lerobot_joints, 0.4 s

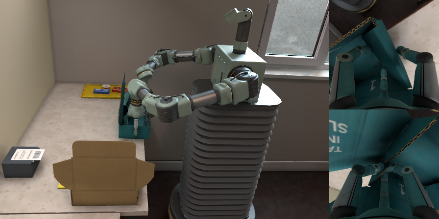R joints 74 34 -86 104 -151 105 128, 526 -158 828, 23 -6 -97, 1 100 -6, 0, tips 0 -8 142, 4 6 142, -5 5 141. L joints 75 18 -87 88 -136 105 125, 510 41 821, 0 -3 -100, 3 100 -3, 70, tips 0 41 147, 37 -22 147, -39 -23 147. Torso joints 339. Base. Camera 547 1366 1627, -12 -88 -46, -99 9 8
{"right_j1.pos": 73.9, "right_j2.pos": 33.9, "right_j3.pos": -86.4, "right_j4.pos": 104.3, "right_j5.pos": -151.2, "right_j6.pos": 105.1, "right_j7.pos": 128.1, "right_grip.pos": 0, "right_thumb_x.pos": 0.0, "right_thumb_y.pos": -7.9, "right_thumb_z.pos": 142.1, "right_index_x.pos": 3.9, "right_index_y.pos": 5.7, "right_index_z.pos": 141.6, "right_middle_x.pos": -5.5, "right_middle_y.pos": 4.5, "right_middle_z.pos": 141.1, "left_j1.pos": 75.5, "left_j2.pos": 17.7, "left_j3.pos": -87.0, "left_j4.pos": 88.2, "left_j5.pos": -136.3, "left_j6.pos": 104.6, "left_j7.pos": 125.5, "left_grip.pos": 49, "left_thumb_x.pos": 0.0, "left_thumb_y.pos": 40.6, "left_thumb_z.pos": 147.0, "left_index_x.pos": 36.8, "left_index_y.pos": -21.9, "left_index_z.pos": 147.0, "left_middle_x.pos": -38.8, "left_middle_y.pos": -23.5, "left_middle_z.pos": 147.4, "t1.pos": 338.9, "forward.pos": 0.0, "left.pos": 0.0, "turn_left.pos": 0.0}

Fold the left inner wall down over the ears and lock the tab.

{"right_j1.pos": 72.8, "right_j2.pos": 33.6, "right_j3.pos": -86.8, "right_j4.pos": 103.1, "right_j5.pos": -150.8, "right_j6.pos": 104.5, "right_j7.pos": 127.6, "right_grip.pos": 21, "right_thumb_x.pos": 0.0, "right_thumb_y.pos": 15.7, "right_thumb_z.pos": 125.1, "right_index_x.pos": -22.2, "right_index_y.pos": -12.7, "right_index_z.pos": 114.3, "right_middle_x.pos": 22.7, "right_middle_y.pos": -13.3, "right_middle_z.pos": 113.4, "left_j1.pos": 75.2, "left_j2.pos": 17.9, "left_j3.pos": -87.6, "left_j4.pos": 87.3, "left_j5.pos": -136.5, "left_j6.pos": 104.3, "left_j7.pos": 124.7, "left_grip.pos": 38, "left_thumb_x.pos": 0.0, "left_thumb_y.pos": 32.7, "left_thumb_z.pos": 146.8, "left_index_x.pos": 30.6, "left_index_y.pos": -17.9, "left_index_z.pos": 147.0, "left_middle_x.pos": -31.1, "left_middle_y.pos": -17.9, "left_middle_z.pos": 146.4, "t1.pos": 338.5, "forward.pos": 0.0, "left.pos": 0.1, "turn_left.pos": 0.0}
